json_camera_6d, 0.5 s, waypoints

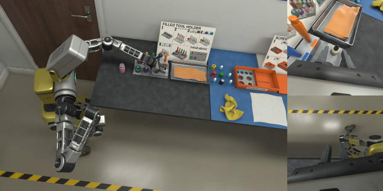R -274 191 1262, -6 49 87, -99 8 -12, 25. L 155 -201 1652, 69 29 67, 10 87 -48, 42. Base. Camera 1387, 6 -49 -87
{"right": {"position": [-0.274, 0.191, 1.262], "rotation": [0.129, 0.866, -0.482, -0.990, 0.083, -0.117], "gripper": 0.025}, "left": {"position": [0.155, -0.201, 1.652], "rotation": [0.721, -0.399, -0.567, 0.102, 0.870, -0.482], "gripper": 0.042}, "base": [0.000, 0.000, 0.000]}

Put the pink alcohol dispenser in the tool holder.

{"right": {"position": [-0.274, 0.191, 1.262], "rotation": [0.129, 0.866, -0.482, -0.990, 0.083, -0.116], "gripper": 0.025}, "left": {"position": [0.023, -0.238, 1.598], "rotation": [0.810, -0.372, -0.454, 0.126, 0.865, -0.485], "gripper": 0.066}, "base": [0.000, 0.000, 0.000]}
